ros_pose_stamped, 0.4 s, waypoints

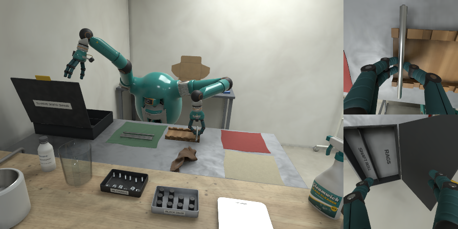R 590 -344 360, 25 -25 -93, 97 1 26, 120, tips 0 -69 145, 12 68 147, -12 68 146. L 466 360 31, 0 8 -100, 1 -100 -8, 8, tips 0 13 145, 12 -12 146, -12 -12 146. Base. Camera 1723 395 621, -92 -15 -36, -17 99 3
right_pose: {position: {x: 0.5903, y: -0.3436, z: 0.3600}, orientation: {x: 0.704, y: 0.686, z: 0.002, w: 0.181}}
right_gripper: {position: 0.1201}
right_thumb: {thumb_x: 0.0000, thumb_y: -0.0691, thumb_z: 0.1453}
right_index: {index_x: 0.0115, index_y: 0.0681, index_z: 0.1468}
right_middle: {middle_x: -0.0115, middle_y: 0.0682, middle_z: 0.1463}
left_pose: {position: {x: 0.4661, y: 0.3598, z: 0.0311}, orientation: {x: -0.999, y: -0.007, z: -0.002, w: 0.038}}
left_gripper: {position: 0.0084}
left_thumb: {thumb_x: 0.0000, thumb_y: 0.0133, thumb_z: 0.1451}
left_index: {index_x: 0.0115, index_y: -0.0124, index_z: 0.1458}
left_middle: {middle_x: -0.0115, middle_y: -0.0119, middle_z: 0.1463}
base: {forward: 0.0000, left: 0.0000, turn_left: 0.000}

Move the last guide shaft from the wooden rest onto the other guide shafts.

right_pose: {position: {x: 0.5902, y: -0.3437, z: 0.3599}, orientation: {x: 0.704, y: 0.686, z: 0.002, w: 0.181}}
right_thumb: {thumb_x: 0.0000, thumb_y: -0.0695, thumb_z: 0.1458}
right_index: {index_x: 0.0115, index_y: 0.0680, index_z: 0.1469}
right_middle: {middle_x: -0.0115, middle_y: 0.0680, middle_z: 0.1463}
left_pose: {position: {x: 0.4657, y: 0.3590, z: 0.0427}, orientation: {x: -0.999, y: -0.007, z: -0.002, w: 0.038}}
left_gripper: {position: 0.0000}
left_thumb: {thumb_x: 0.0000, thumb_y: 0.0089, thumb_z: 0.1435}
left_index: {index_x: 0.0115, index_y: -0.0099, index_z: 0.1449}
left_middle: {middle_x: -0.0115, middle_y: -0.0080, middle_z: 0.1443}
base: {forward: 0.0000, left: -0.0001, turn_left: 0.000}
